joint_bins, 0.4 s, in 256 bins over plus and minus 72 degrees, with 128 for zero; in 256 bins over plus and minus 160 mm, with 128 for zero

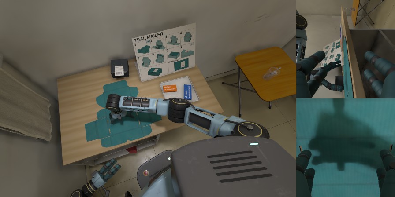R joints 56 -12 -67 50 45 -89 158, 484 86 839, 0 0 -100, -22 -97 0, 112, tips 19 -66 131, 19 66 131, -19 66 131, -19 -66 131. L joints -31 16 22 91 108 -95 -113, 260 227 825, 26 -96 -10, -3 10 -100, 65, tips 19 40 131, 19 -42 131, -19 -42 131, -19 42 131. Torso joints 736. Base. Camera 152 75 1701, 38 -20 -90, -48 -87 -1

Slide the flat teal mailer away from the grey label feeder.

128 128 128 128 128 128 128 255 128 128 128 128 128 128 128 128 128 128 128 128 128 128 128 128 128 128 128 82 128 121 128 128 138 128 128 138 128 128 118 128 128 128 128 128
